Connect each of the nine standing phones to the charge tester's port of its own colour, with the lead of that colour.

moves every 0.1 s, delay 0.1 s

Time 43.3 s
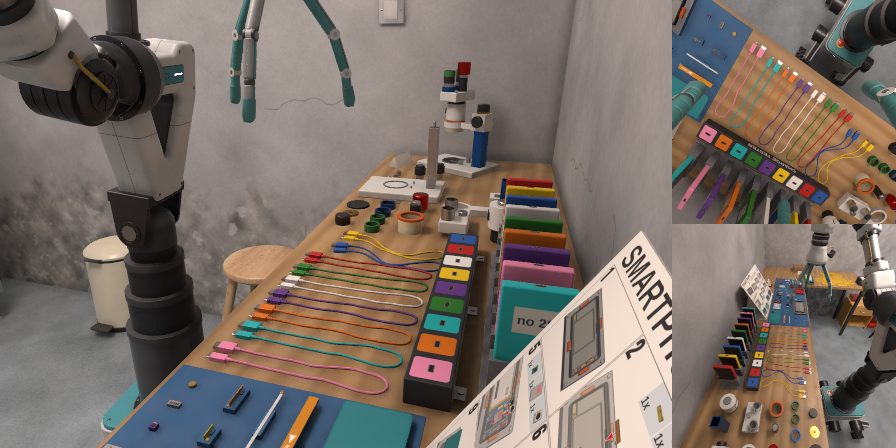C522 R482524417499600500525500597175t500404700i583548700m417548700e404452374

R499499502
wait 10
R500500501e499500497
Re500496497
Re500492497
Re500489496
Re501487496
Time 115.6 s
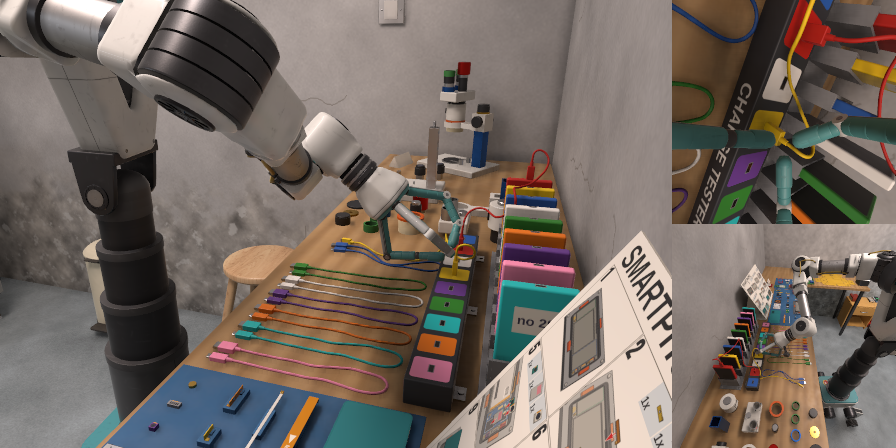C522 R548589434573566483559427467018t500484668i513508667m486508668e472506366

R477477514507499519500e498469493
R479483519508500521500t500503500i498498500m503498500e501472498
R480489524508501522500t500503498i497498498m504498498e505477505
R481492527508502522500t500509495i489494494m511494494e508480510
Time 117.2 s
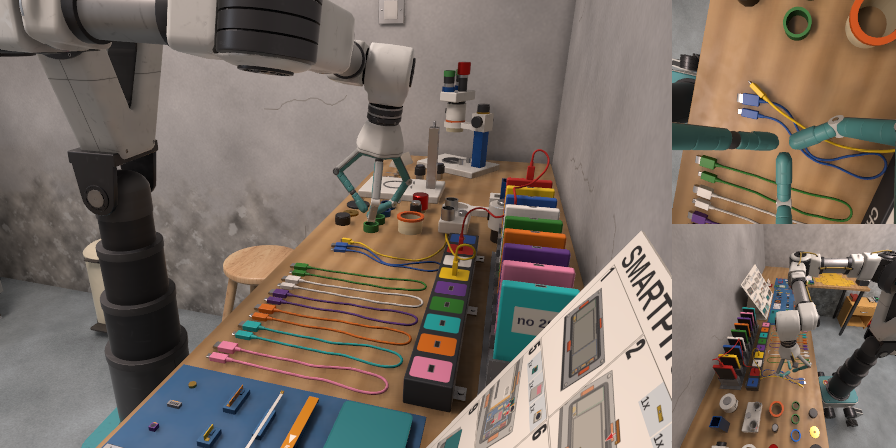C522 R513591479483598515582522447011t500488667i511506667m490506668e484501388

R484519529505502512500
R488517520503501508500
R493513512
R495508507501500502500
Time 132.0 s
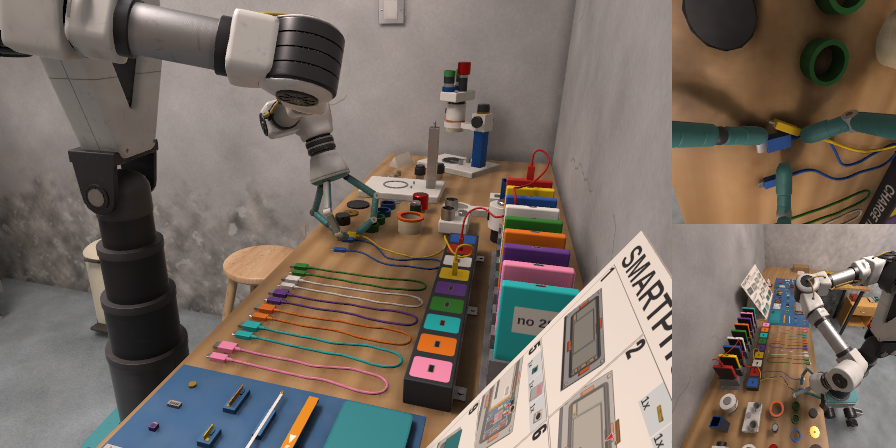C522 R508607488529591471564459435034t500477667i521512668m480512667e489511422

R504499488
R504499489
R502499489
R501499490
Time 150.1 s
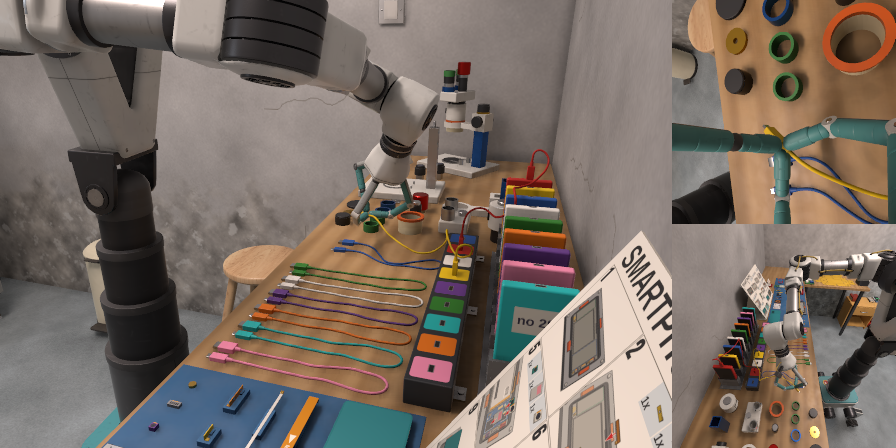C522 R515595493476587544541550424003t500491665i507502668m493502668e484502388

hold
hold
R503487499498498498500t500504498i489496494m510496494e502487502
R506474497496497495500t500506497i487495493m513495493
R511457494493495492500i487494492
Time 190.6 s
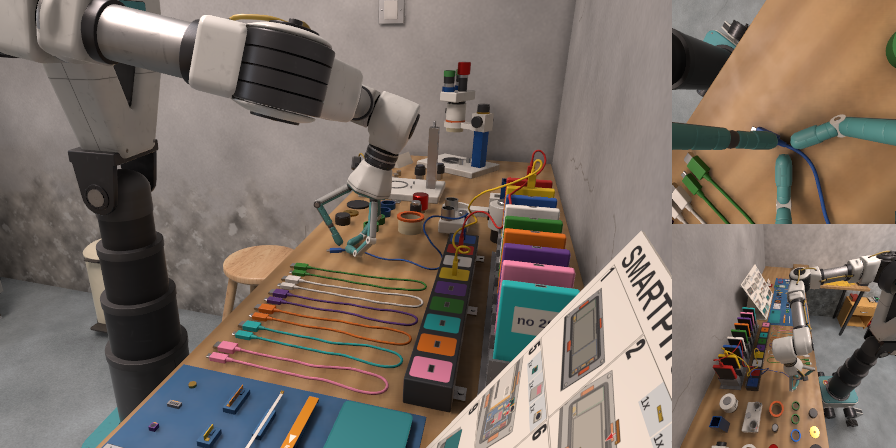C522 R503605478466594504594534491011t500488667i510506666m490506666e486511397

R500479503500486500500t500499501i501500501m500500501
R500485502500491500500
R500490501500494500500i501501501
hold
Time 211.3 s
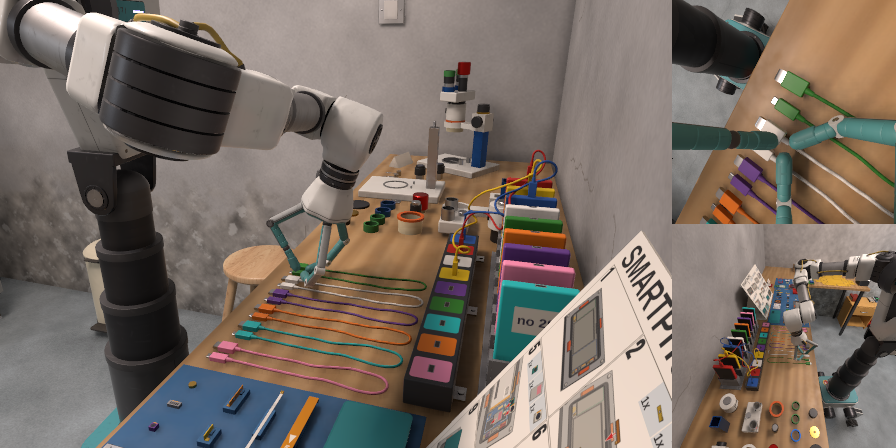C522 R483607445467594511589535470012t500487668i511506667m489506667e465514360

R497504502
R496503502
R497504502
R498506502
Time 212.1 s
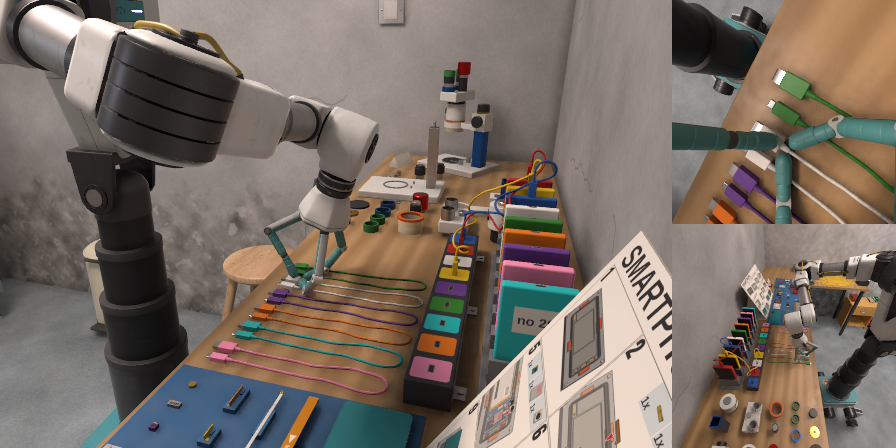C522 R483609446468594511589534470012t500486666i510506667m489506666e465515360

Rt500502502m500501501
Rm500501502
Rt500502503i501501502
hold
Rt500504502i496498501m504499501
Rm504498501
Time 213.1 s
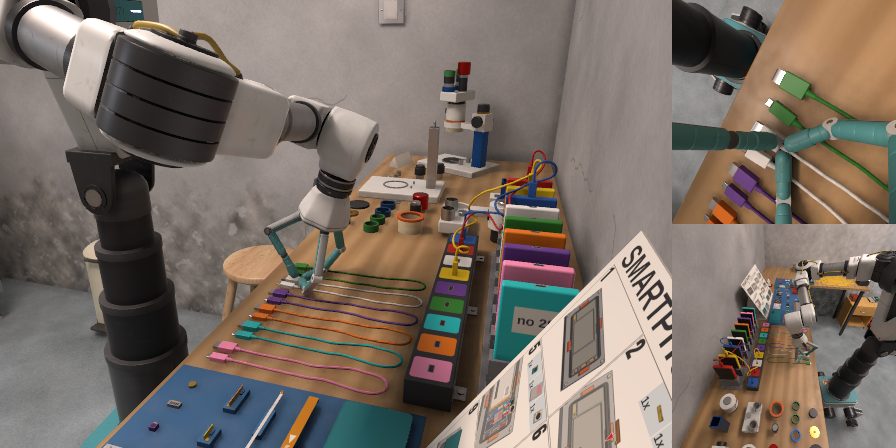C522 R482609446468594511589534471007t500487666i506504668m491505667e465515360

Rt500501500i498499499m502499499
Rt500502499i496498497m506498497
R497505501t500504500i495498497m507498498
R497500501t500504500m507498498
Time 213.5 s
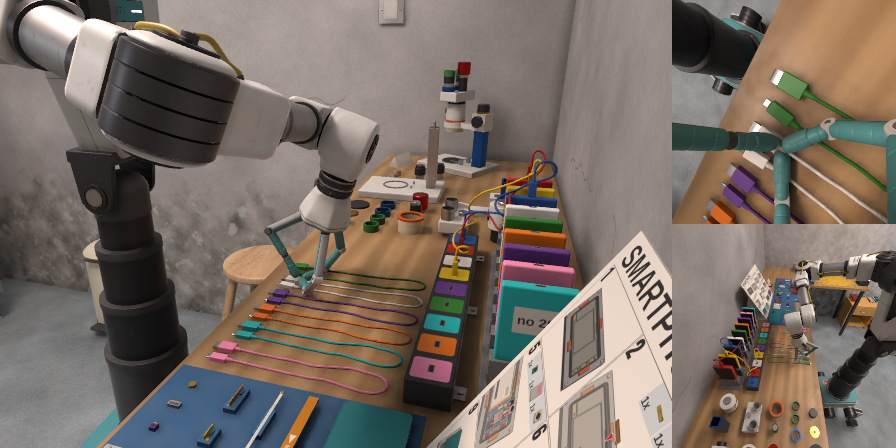C522 R483609446468594511589534470006t500487665i505502667m490503666e465516360

R497498501
R497497501
R498496501
R498493501t500501500i494497497m507498497
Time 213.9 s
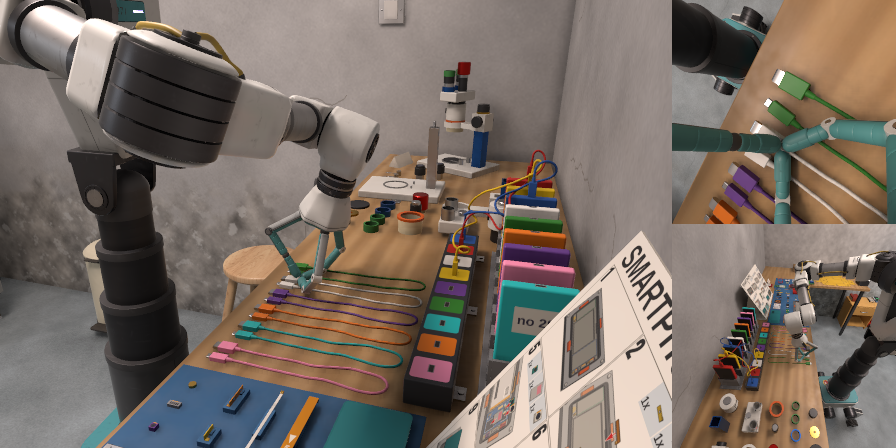C522 R482609446468594511589534470003t500490665i506502667m492503667e465515360

R499490501t500501500
R499485501m506498497
R500482501t500501500i493498496m506498497
R500479501
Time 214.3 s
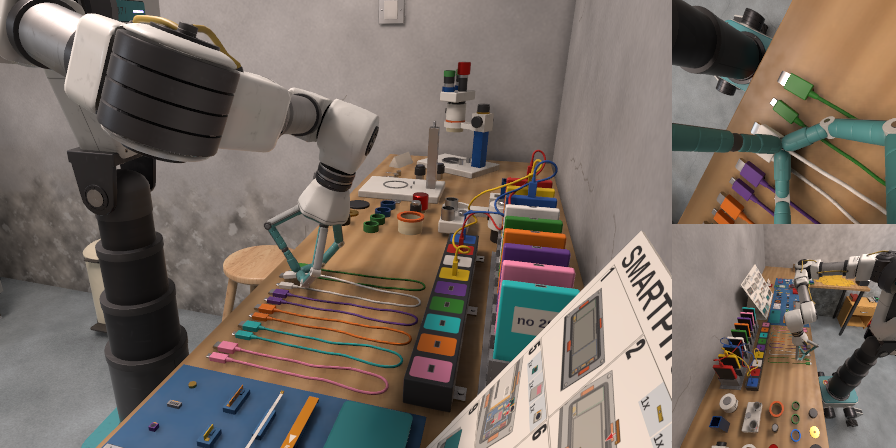C522 R482604446468594511589534470002t500491664i506501668m492502667e465513359

R499477501t500501500
R499476501m507498497
R499480501
R499488501
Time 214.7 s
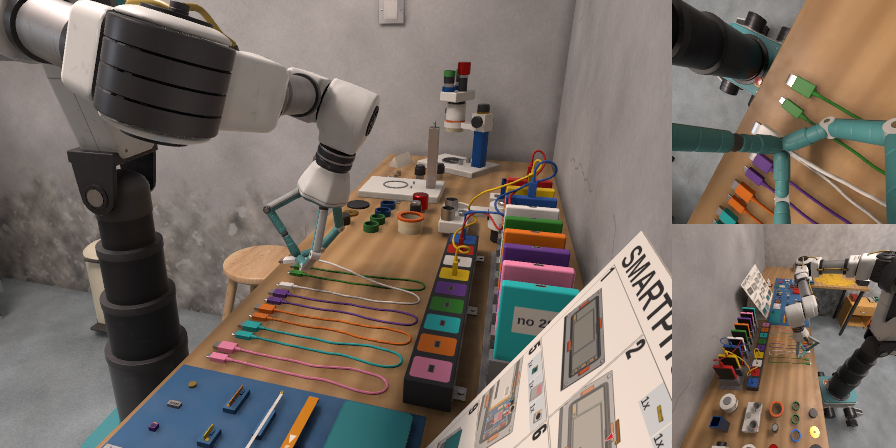C522 R482597446468594511589534470002t500492664i506501668m492502667e465509358

hold
hold
hold
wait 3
R508492502499500496500t500502500i491497495m508497496
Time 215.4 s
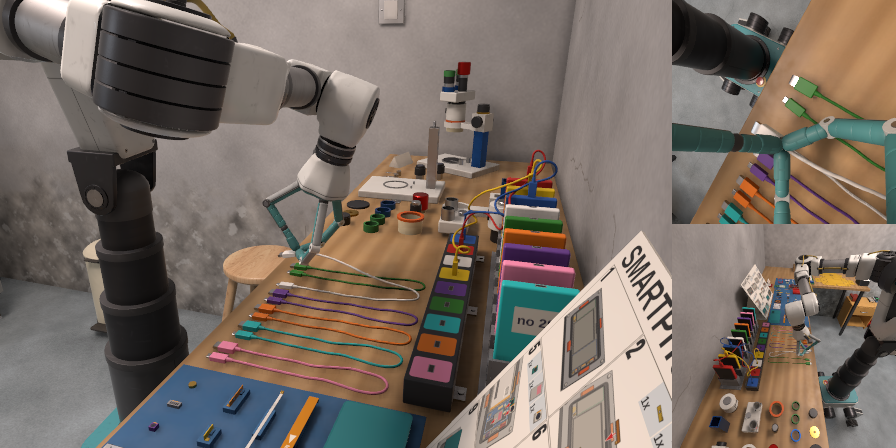C522 R482596446467594511589534470002t500492664i506501668m492502667e465509358

R517484502498500491500t500505498i488495493m511495494e503487501
R529476503496501485500t500506497i487495492m512495493e504480500
R535473503496501482500m513495493e505478502
R538475503495501480500i486495492
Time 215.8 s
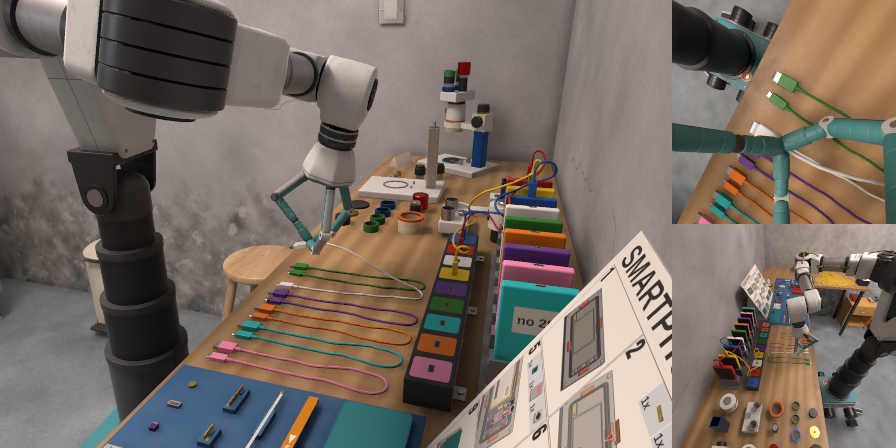C522 R493589446484598507593518469000t500494663i506500668m493502667e466503359

R538478502495501479500m513495493
R537483503495501479500
R536486503495501479500
R535490503495502479500
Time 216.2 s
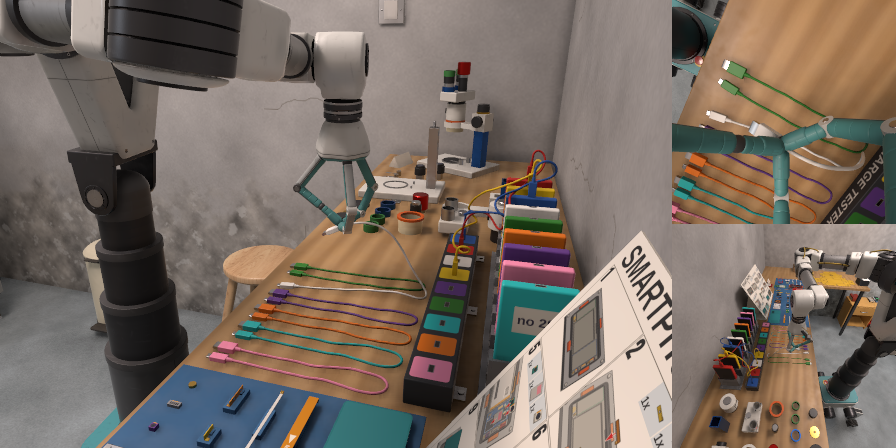C522 R508584446508600501594493467000t500494663i506500668m493501667e468499361

R535492502495502478500
R534493502496501478500
R533495503495501478500e504504505
R534496503495501479500e505505507
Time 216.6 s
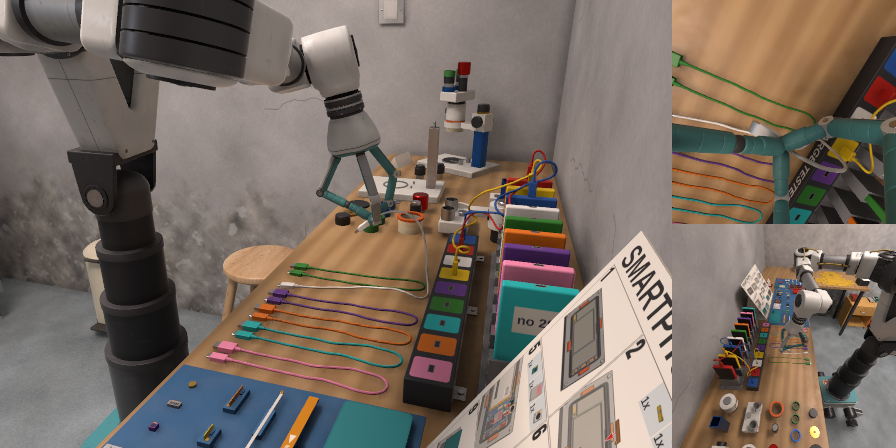C522 R520581446530595497589471466000t500494663i506500668m493501667e470500363

R534497503495501479500e506507509
R535498502495501479500
R535499503495501478500
R537502503495501478500
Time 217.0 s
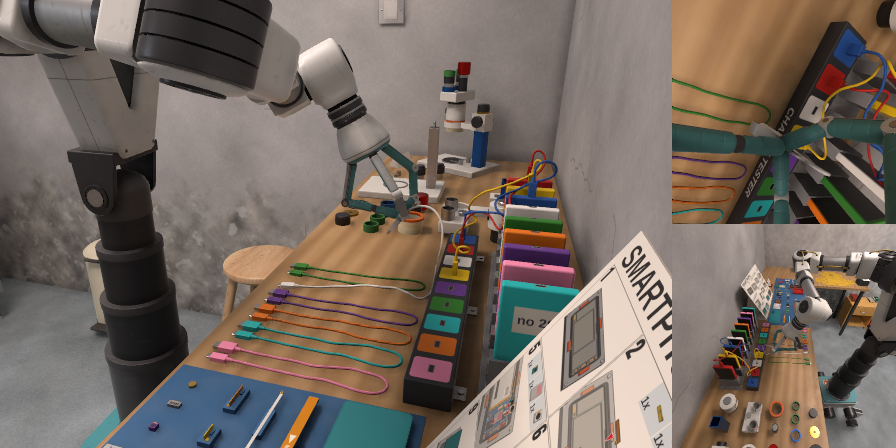C522 R536580446555583490577445468000t500494663i506500668m493501667e473503367

R537505503495501478500e506518513
R535509502496501480500e505519513
R531510502497501483500e504518512
R523512502497501487500
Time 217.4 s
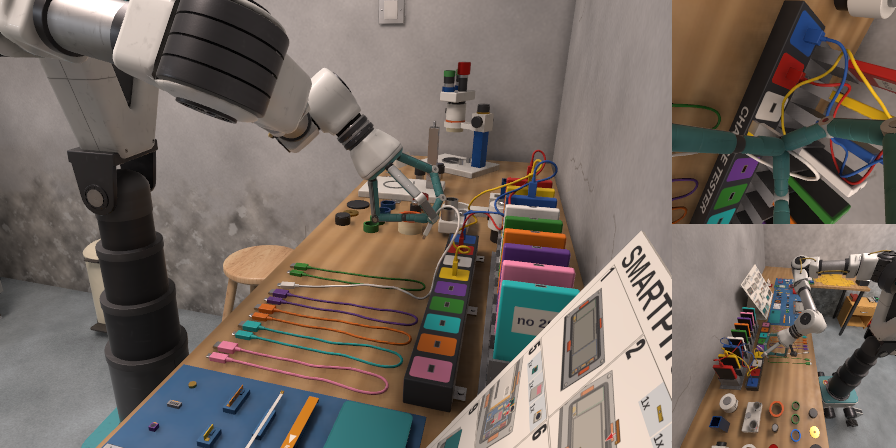C522 R549583446571569485563428470000t500494663i506500668m493501667e475509372

R516512502498500491500
R508511502499500495500
R503508501
hold
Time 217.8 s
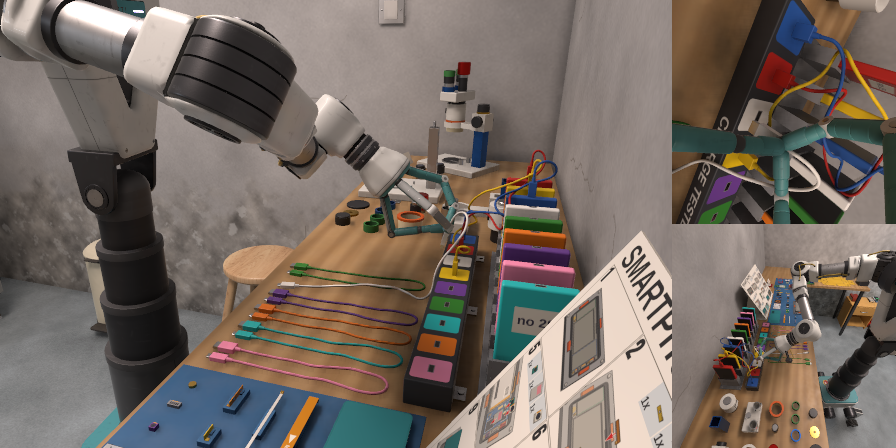C522 R552586446575564484558424471000t500494663i506500668m493501667e475514374

hold
hold
hold
R502503501498500500500
R504507502496500501500
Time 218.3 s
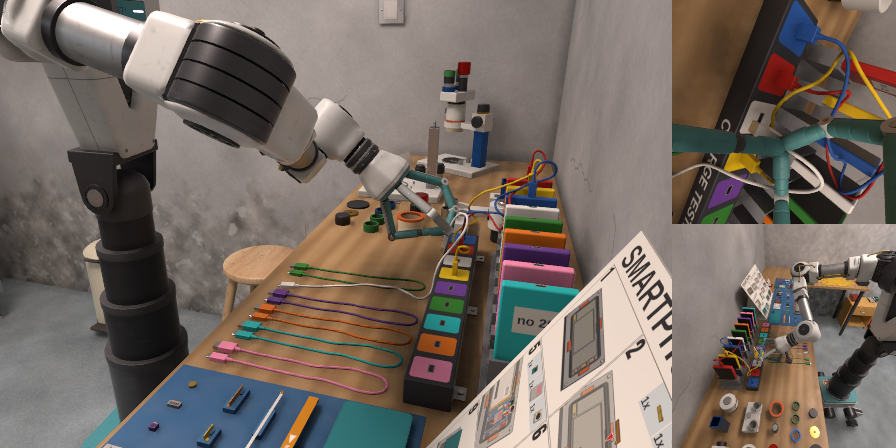C522 R552587446575564484558424471000t500494663i506500668m493501667e475514374

R507508502
R509506501497500501500
R509503499e502497502
R509501498
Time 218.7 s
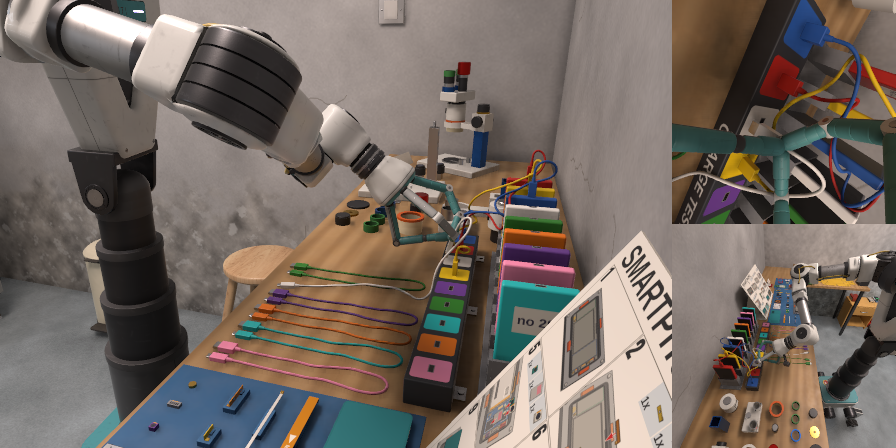C522 R556589446575564482559424474000t500494663i506500668m493501667e477515377

R508499499
R508499499
R505499499
R503500499
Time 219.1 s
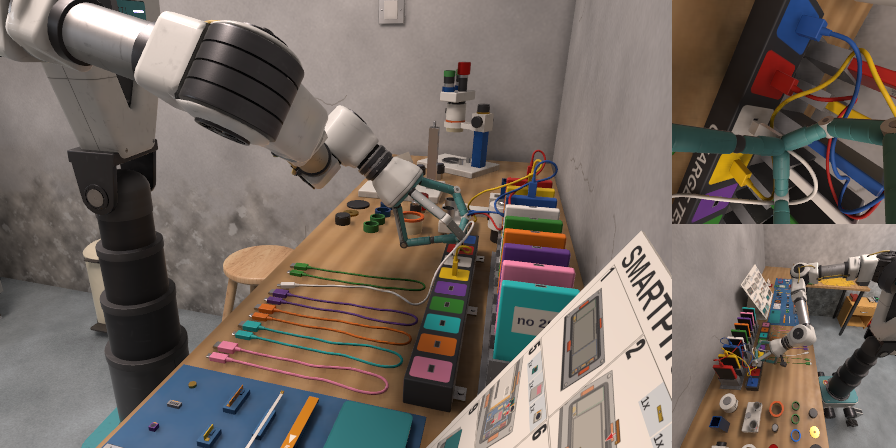C522 R558589445575564482559424474000t500494663i506500668m493501667e477514377

R502501499
R502502499
hold
R499501500
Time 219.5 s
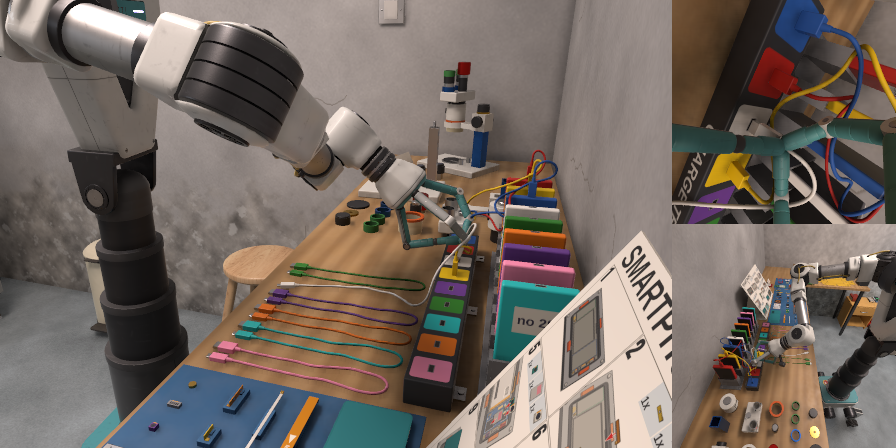C522 R559590445575564481559424474000t500494663i506500668m493501667e477514377

R497500502
R495500503
R495500503t500505499
R494500503
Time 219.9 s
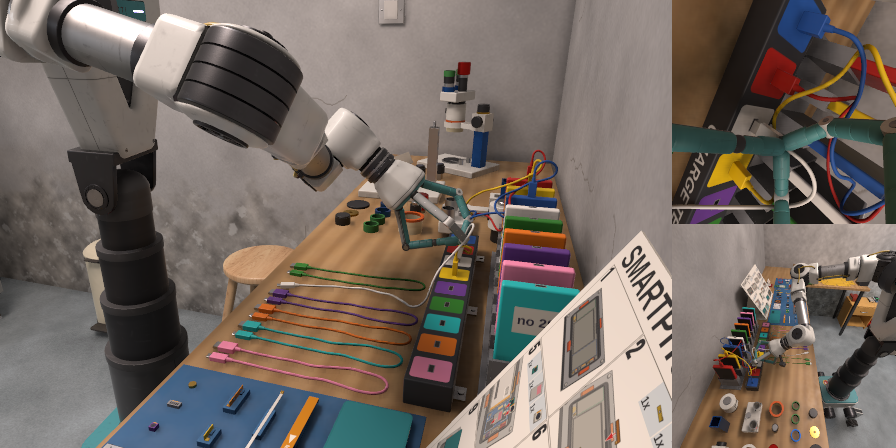C522 R558590445575564482559424474000t500495664i506501668m493502667e477515377

R494501503
R494501503i485494491m514494492
Rt500505497
hold
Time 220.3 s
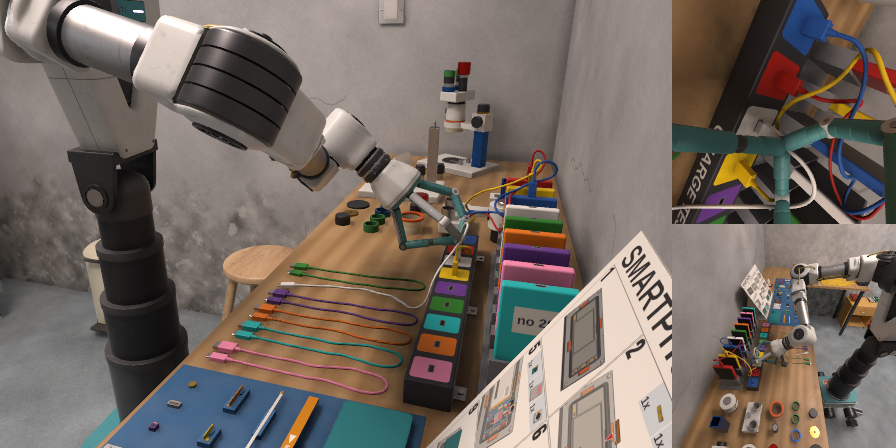C522 R556590445575564482559424474000t500495664i506501668m493502668e477515377

hold
hold
hold
hold
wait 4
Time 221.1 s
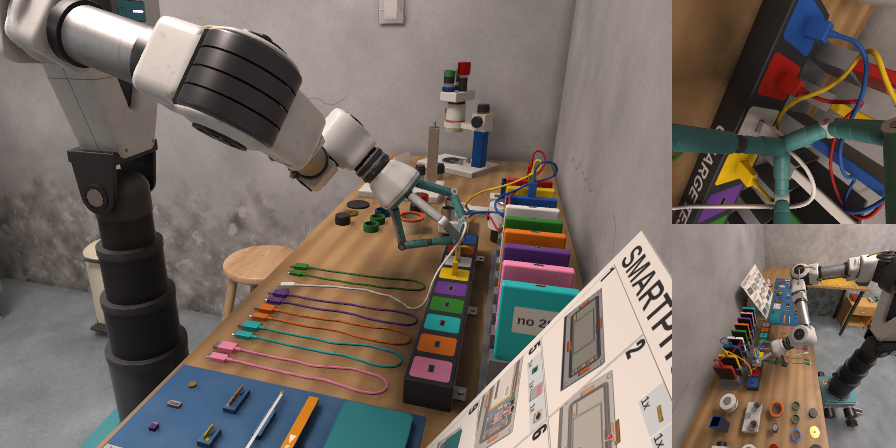C522 R556590445575564481559424474000t500495664i506501668m493502668e477515377

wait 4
R499503501t500509495i480491487m519491488
R499505501t500512492i476489483m523489484
R499508501e500502501
R499510501
R499511501i476488483
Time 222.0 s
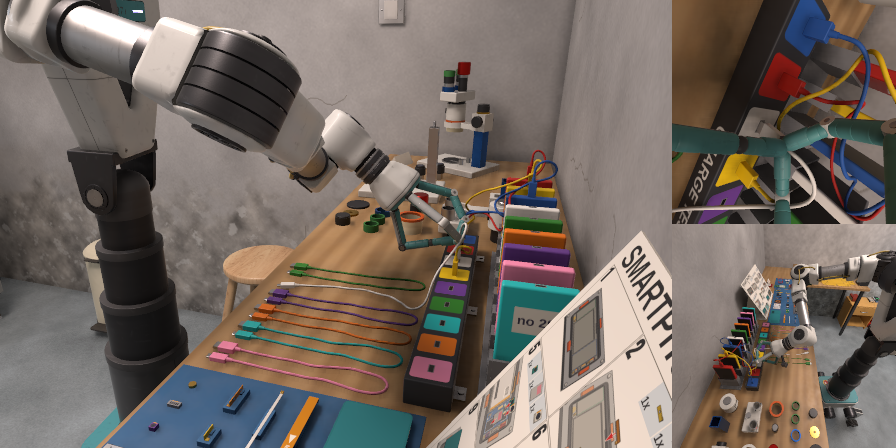C522 R556591445575564482559423474000t500497663i506502668m493503667e477516377

R498512501
R498514501
R498515501
hold
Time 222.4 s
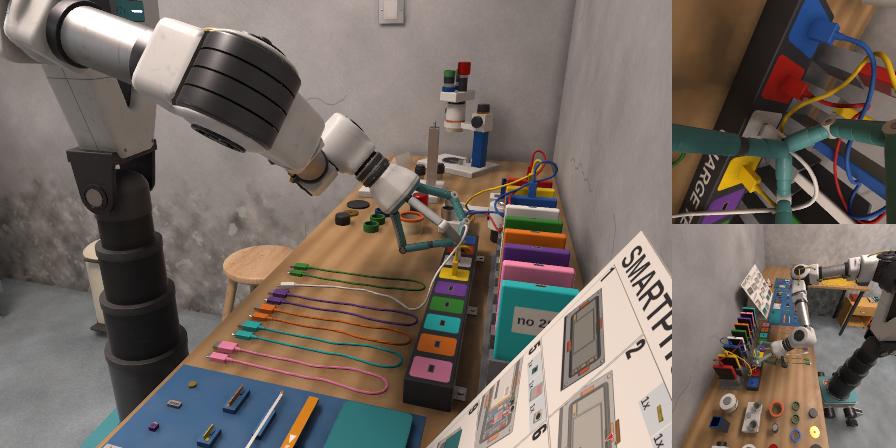C522 R556593446575564482559423474000t500498662i506503668m494504667e477517378

hold
R498510502
hold
hold
R499504501t500507495i478487485m520488486
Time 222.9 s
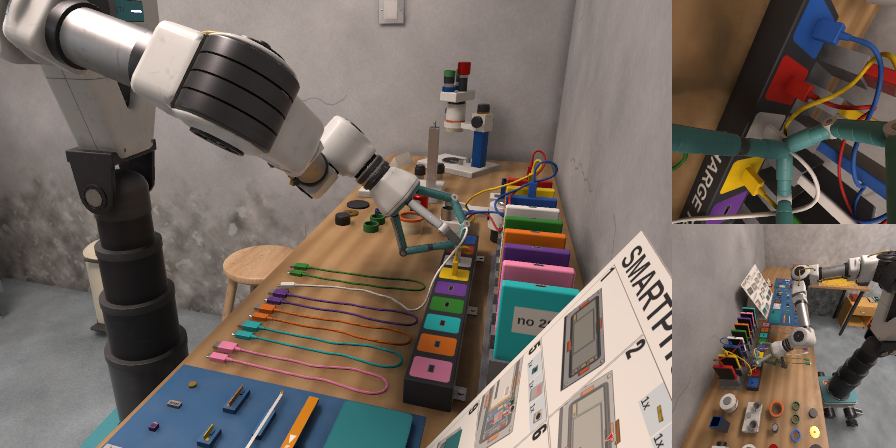C522 R557593445575564482559423474000t500499662i506503668m493504667e477517378

R499499501t500499500i488493492m511493493
R499499501t500491504i501501498m499500498
R499499501t500489505i505504499m495504500
Rt500491505i506506500m494505500
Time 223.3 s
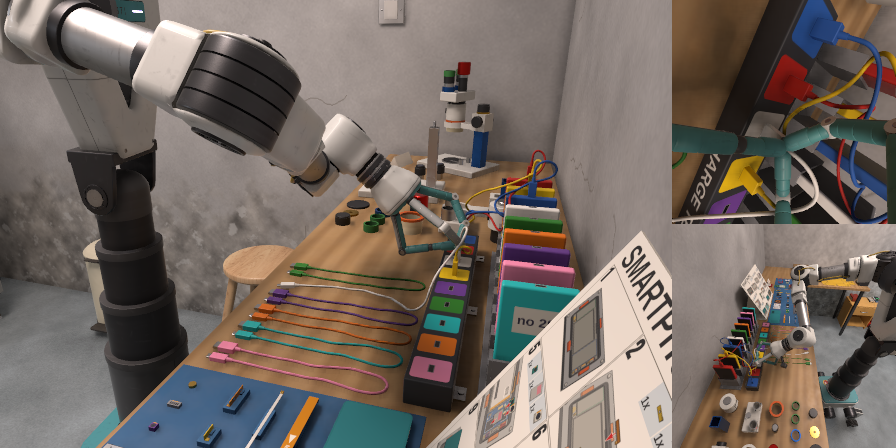C522 R557593445574564482559424474008t500489666i509505666m491505666e476517377

Ri506505501
Ri502501501m498501501
hold
hold
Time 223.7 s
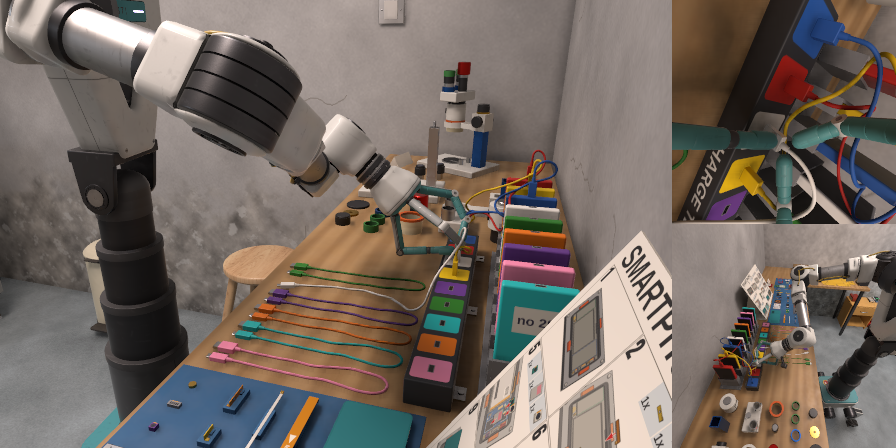C522 R557593445575564482559424474015t500486668i512507668m488507667e476517377

R490490503500500501500t500498500i501501500m499501500e500492496
R481480505501499503500i501501500e500486493
R474472507503499509500e499477488
R472471506504498515500e497472484
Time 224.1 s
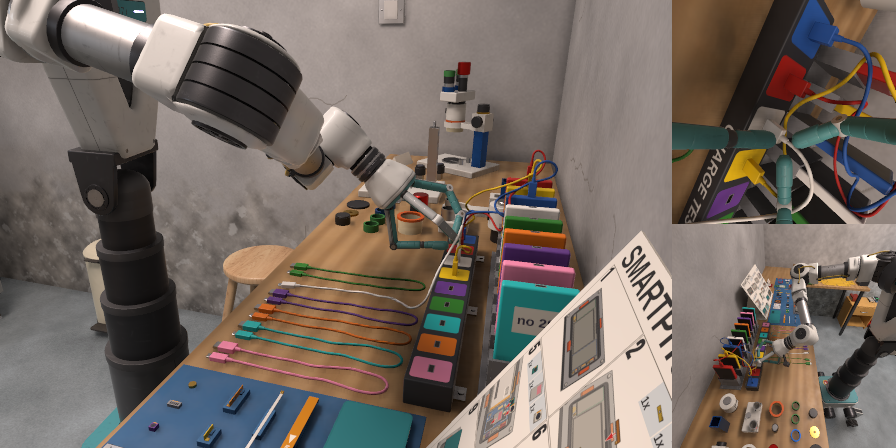C522 R552588446572567483562426473018t500485668i513508668m487508667e476513375

R471477504504497520500e496471484
R470483502504496523500t500503500i498498500m502498500e494473483
R468489500503495523500t500505497i495497497m505497497e493474483
R467492499503494523500t500502500i498499500m501499500
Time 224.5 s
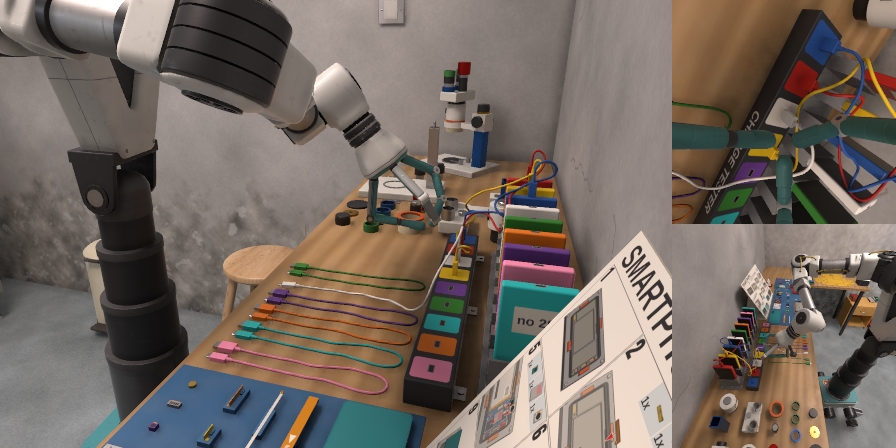C522 R540583447554583489579445473013t500487667i511506667m489506667e475503370

R466495498503494523500t500505497i494497497m505497497
R465497498502493523500t500499502i501501502m499501502
R464499497502493523500t500499501
R463500497502493523500
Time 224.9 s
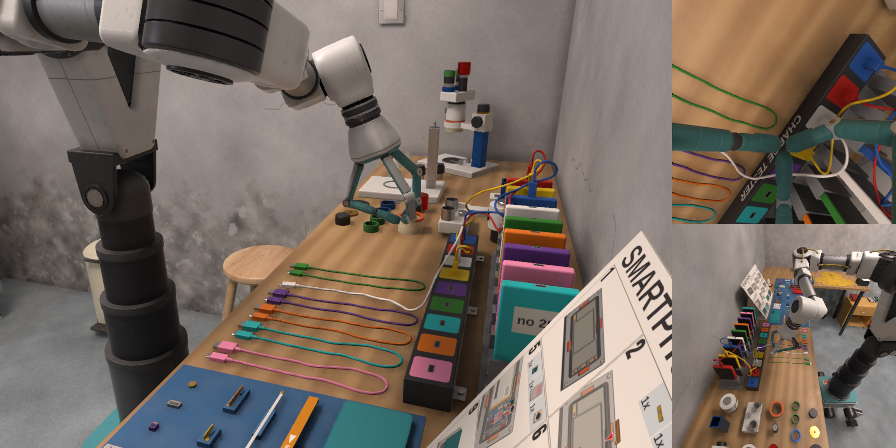C522 R525583446528596496594472480011t500488667i510506668m490506667e473498366

R461503496502494523500
R458506495501493523500
R455509495501493523500e495498493
R452512495502493523500e495502494
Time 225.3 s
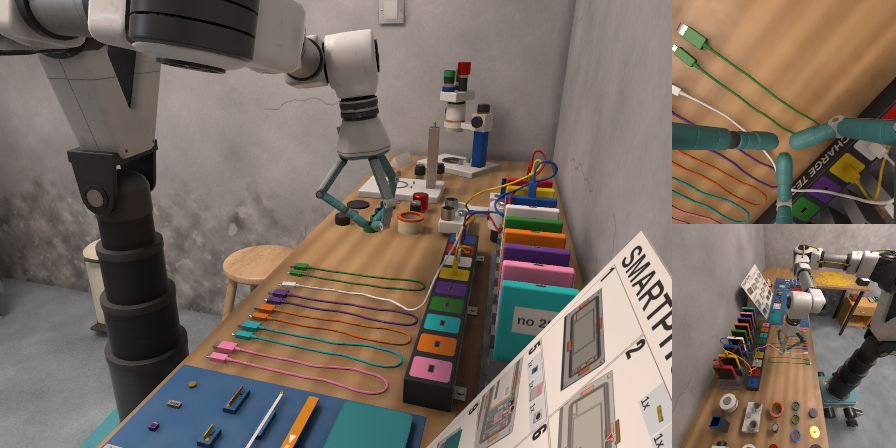C522 R509586445502600499599498488012t500488667i510506668m489506668e471496364

R449515494502494523500e495506494
R447518494502494523500
R450520494501494520500
R457520496501495517500
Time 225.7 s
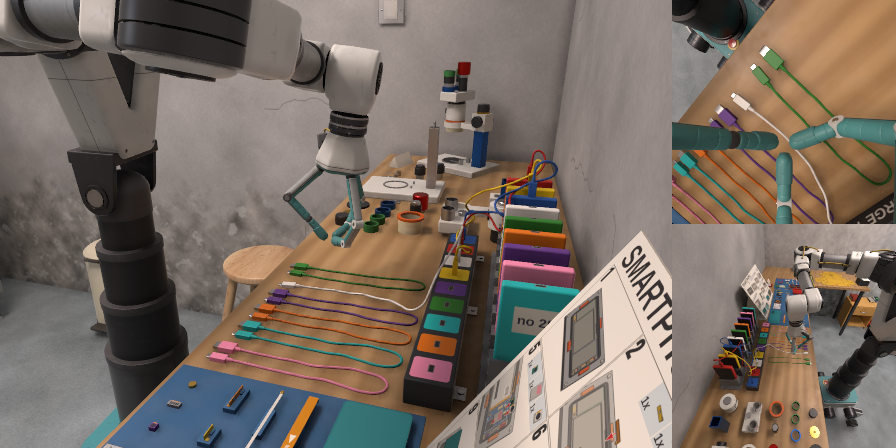C522 R492591442479598501598521494012t500488667i510506668m489507668e469499361

R467519497501496513500
R477517498500497509500
R486513499500498505500
R491509500500499503500
